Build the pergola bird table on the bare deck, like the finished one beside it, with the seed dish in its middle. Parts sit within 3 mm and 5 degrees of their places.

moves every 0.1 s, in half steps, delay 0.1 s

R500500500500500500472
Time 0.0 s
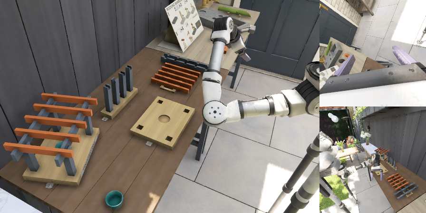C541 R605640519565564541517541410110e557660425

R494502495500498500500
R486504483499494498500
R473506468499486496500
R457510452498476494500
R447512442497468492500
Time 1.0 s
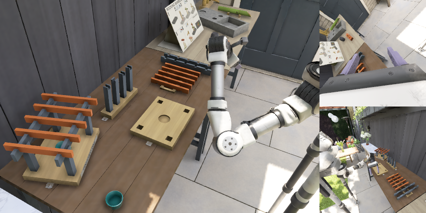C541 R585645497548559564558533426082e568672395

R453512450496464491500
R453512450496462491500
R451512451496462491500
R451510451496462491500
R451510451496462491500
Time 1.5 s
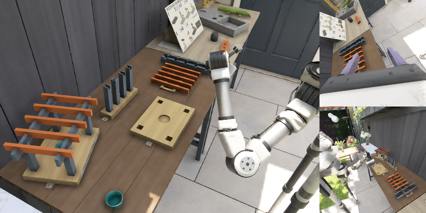C541 R572648484529558576582525449082e579678380

R453512450496462491500
R453512450496464491500
R452512448496464491500
R449514448496462491500
R449514445496462491500
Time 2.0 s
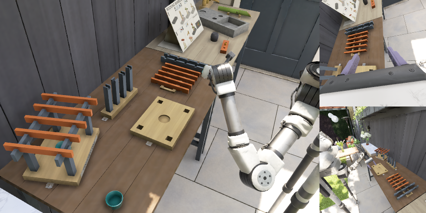C541 R559651470508559580597516479082e590681370

R448514443496462491500
R446514440496462491500
R444516437496462491500
R440518432494462492500
R436520425494464492500
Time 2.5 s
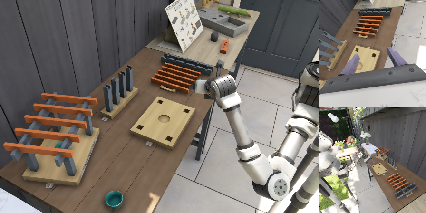C541 R545655454485562577599507513082e599682364

R431522419496464491500
R428524414496464491500
R427524412496464491500
R429524415496464491500
R435522421496462491500
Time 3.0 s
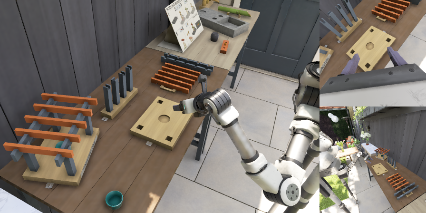C541 R526661432468567567590499544082e605681359

R441520426494462492500
R445520431494462492500
R445520436496462491500
R448518436496462491500
R451518437496462491500
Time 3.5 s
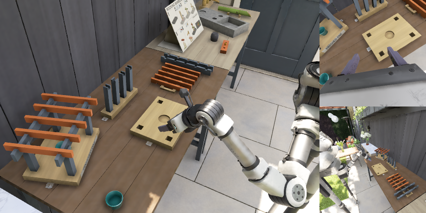C541 R511666414453573551569494572082e606677356

R451518437496460491500
R452518438496460491500
R455518439494462492500
R456518440494462492500
R456518440496462491500
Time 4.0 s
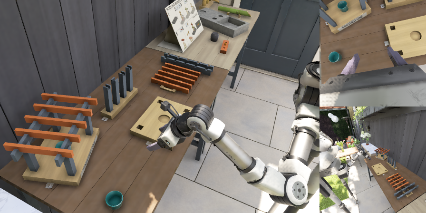C541 R499671398446579530540493592082e604673355

R455518439497462492500
R455520436496462491500
R454518437496462491500
R454518437494462492500
R454520434494462492500
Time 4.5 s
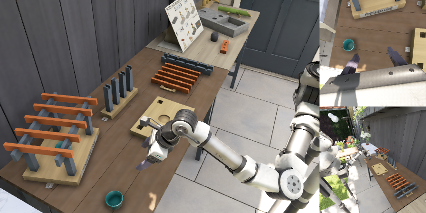C541 R487676381446584508506494600082e597666356

R453522433496462491500
R453524433496464491500
R453530433494464492500
R456532440495468493500
R464532452497474495500
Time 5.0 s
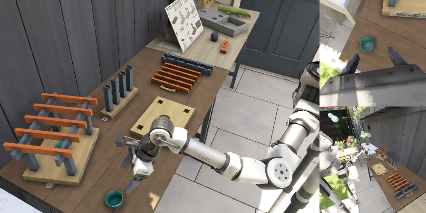C541 R475683364454588489473498596082e587660361

R474532467498482497500
R482536481498488497500
R489530491499492498500
R494520499
R499510498
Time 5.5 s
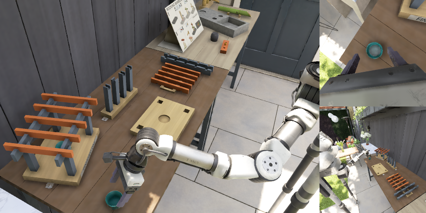C541 R470691359458589483463500593082e583659365

hold
R500502500
hold
hold
R500502500
R496512501
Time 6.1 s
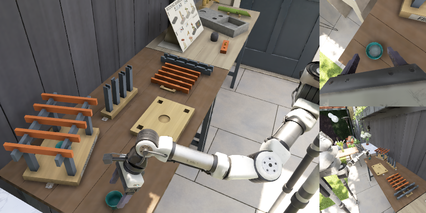C541 R470692359458589483463500593082e583660365

R493522500
R491532501
R490534500
R491530501
R494524499
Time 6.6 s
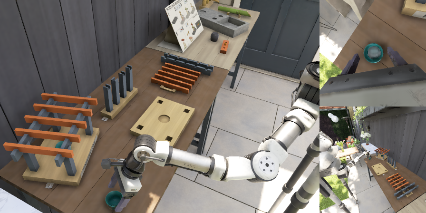C541 R468699359458589483463500593082e582662367

R497514500
hold
hold
R500500500500500500469
hold
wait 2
